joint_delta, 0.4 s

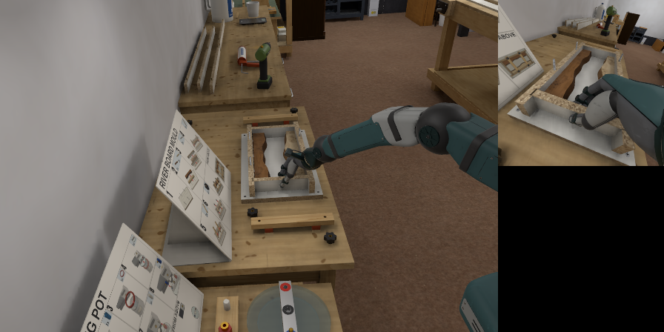R joints -33 72 55 9 46, 705 466 10, -2 51 -86, 100 -4 -4, 13, tips 15 30 125, 25 56 126, 6 58 125. Torso joints 714. Base. Camera -313 537 732, 84 3 -54, -1 -100 -7

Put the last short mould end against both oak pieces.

R499503497499500517t500490500i500514500m500512500 B500500500
